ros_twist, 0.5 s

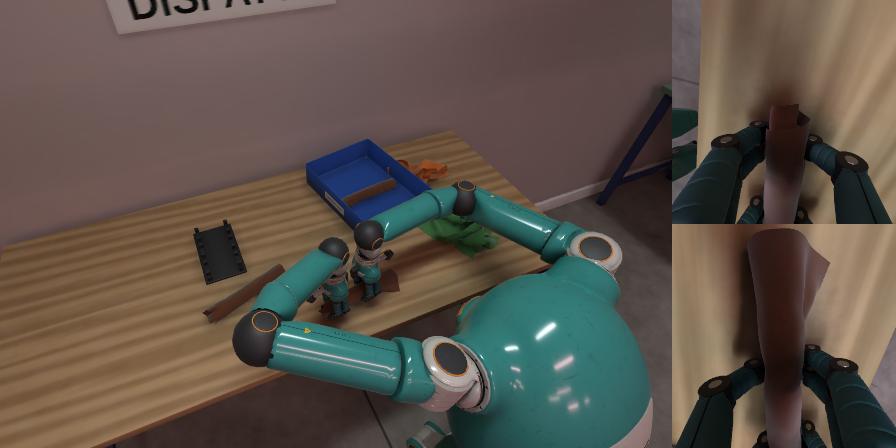R 418 129 18, 0 -1 -100, -100 -1 0, 11, tips 0 -18 146, 12 11 148, -12 10 147. L 419 231 18, -1 0 -100, 100 2 -1, 9, tips 0 16 146, 12 -8 146, -12 -11 147. Base. Camera -77 572 977, 57 -40 -72, -56 -83 1

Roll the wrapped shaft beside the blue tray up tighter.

right_twist: {linear: {x: -0.001, y: 0.000, z: -0.005}, angular: {x: 0.00, y: 0.00, z: 0.00}}
right_gripper: {position: 0.016}
right_thumb: {thumb_x: 0.000, thumb_y: -0.017, thumb_z: 0.002}
right_index: {index_x: 0.000, index_y: 0.020, index_z: 0.001}
right_middle: {middle_x: 0.000, middle_y: 0.019, middle_z: 0.001}
left_twist: {linear: {x: 0.000, y: 0.000, z: -0.003}, angular: {x: 0.00, y: 0.00, z: -0.02}}
left_gripper: {position: 0.016}
left_thumb: {thumb_x: 0.000, thumb_y: 0.018, thumb_z: 0.004}
left_index: {index_x: 0.000, index_y: -0.019, index_z: 0.005}
left_middle: {middle_x: 0.000, middle_y: -0.020, middle_z: 0.005}
cmd_vel: {linear: {x: 0.000, y: 0.000}, angular: {z: 0.000}}
